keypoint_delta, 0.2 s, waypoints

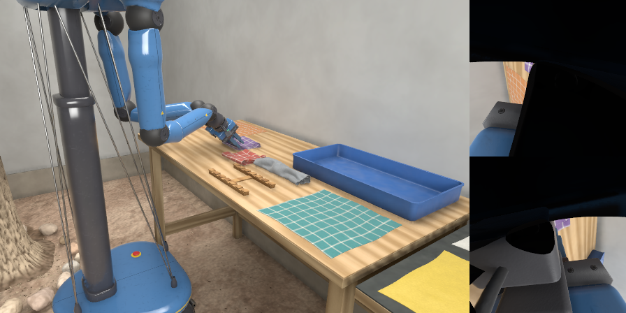R 26 449 1500, 59 71 39, 63 -71 32, 15. L -18 450 1587, 62 70 36, -62 72 -32, 15. Base. Camera 478, 0 32 95, 100 -1 0

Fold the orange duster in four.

R498499498499501501499501501 L497499498499499501499499501 B500500500
